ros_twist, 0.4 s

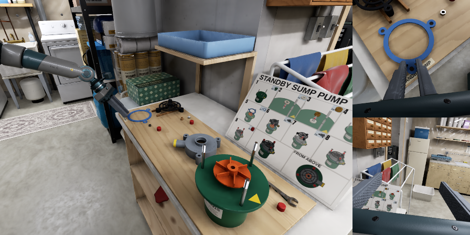R 520 -380 537, 98 19 -7, 18 -98 -3, 128. L 502 570 30, 50 -29 -81, -50 -87 0, 21. Base. Camera 298 -293 491, 44 74 -50, 86 -52 -1

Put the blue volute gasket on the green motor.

right_twist: {linear: {x: 0.000, y: 0.000, z: 0.000}, angular: {x: 0.00, y: 0.00, z: 0.00}}
right_gripper: {position: 0.128}
left_twist: {linear: {x: 0.009, y: -0.115, z: 0.151}, angular: {x: 0.00, y: 0.01, z: -0.12}}
left_gripper: {position: 0.000}
cmd_vel: {linear: {x: 0.000, y: 0.000}, angular: {z: 0.000}}
